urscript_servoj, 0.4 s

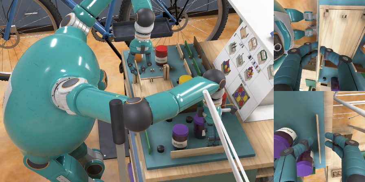R joints 128 85 -101 97 -75 87 -54, 512 -357 972, 0 -9 -100, -1 -100 9, 27, tips 0 -23 145, 12 21 146, -12 21 146. L joints 151 52 -99 119 -45 70 84, 314 15 1023, -16 -5 -99, 99 0 -16, 0, tips 0 8 144, 12 -8 146, -12 -8 146. Torso joints 410. Base. Camera 178 -1278 1935, 8 78 -62, 99 -13 -4
servoj([2.2331, 1.4858, -1.7667, 1.6949, -1.3109, 1.5135, -0.9409]) # right
rq_move(200) # right
set_thumb([0.000, -0.023, 0.145]) # right
set_index([0.012, 0.021, 0.146]) # right
set_middle([-0.012, 0.021, 0.146]) # right
servoj([2.6307, 0.9107, -1.7204, 2.0749, -0.7904, 1.2162, 1.4679]) # left
rq_move(255) # left
set_thumb([0.000, 0.008, 0.144]) # left
set_index([0.012, -0.008, 0.146]) # left
set_middle([-0.012, -0.008, 0.146]) # left
set_torso([0.410])
set_base([0.000, 0.000, 0.0000])

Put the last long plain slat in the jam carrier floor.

servoj([2.2334, 1.4863, -1.7666, 1.6958, -1.3110, 1.5137, -0.9404]) # right
rq_move(199) # right
set_index([0.012, 0.022, 0.146]) # right
set_middle([-0.012, 0.022, 0.146]) # right
servoj([2.6359, 0.9154, -1.7323, 2.1228, -0.8468, 1.1594, 1.5052]) # left
set_thumb([0.000, -0.018, 0.128]) # left
set_index([0.012, 0.012, 0.135]) # left
set_middle([-0.012, 0.012, 0.135]) # left
set_base([0.000, 0.000, -0.0001])
